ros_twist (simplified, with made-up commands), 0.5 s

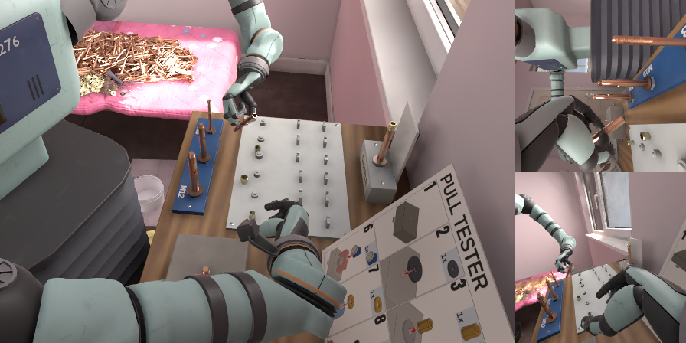R 436 95 176, -78 27 -57, 33 95 0, 21, tips 13 16 104, 13 62 106, 5 37 62. L 282 347 102, 51 -52 -69, 43 85 -31, 1, tips 15 -28 90, 16 -46 92, 5 -37 53. Base. Camera 576 -256 668, -27 64 -72, 90 43 4

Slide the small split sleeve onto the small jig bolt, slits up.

right_twist: {linear: {x: 0.000, y: -0.001, z: 0.000}, angular: {x: 0.00, y: 0.00, z: 0.00}}
right_gripper: {position: 0.021}
right_thumb: {thumb_x: 0.000, thumb_y: 0.000, thumb_z: 0.000}
right_index: {index_x: 0.000, index_y: 0.000, index_z: 0.000}
right_middle: {middle_x: 0.000, middle_y: 0.000, middle_z: 0.000}
left_twist: {linear: {x: -0.167, y: 0.066, z: 0.070}, angular: {x: -0.32, y: -0.94, z: -0.50}}
left_gripper: {position: 0.000}
left_thumb: {thumb_x: 0.000, thumb_y: 0.000, thumb_z: 0.000}
left_index: {index_x: 0.000, index_y: 0.000, index_z: 0.000}
left_middle: {middle_x: 0.000, middle_y: 0.000, middle_z: 0.000}
cmd_vel: {linear: {x: 0.000, y: 0.000}, angular: {z: 0.000}}
